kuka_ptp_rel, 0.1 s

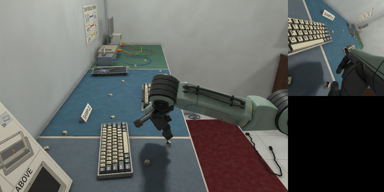R joints 16 25 82 -43 -106 47, 558 -260 59, -38 -4 -92, 11 -99 -1, 14, tips 22 33 128, 23 80 131, 8 53 89, -13 49 79. Torso joints 705. Base. Camera 814 379 505, -25 -88 -41, -96 27 0

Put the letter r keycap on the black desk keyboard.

PTP_REL {A1 1.17, A2 -2.85, A3 4.65, A4 3.10, A5 2.59, A6 1.91}
GRIP(14.4)
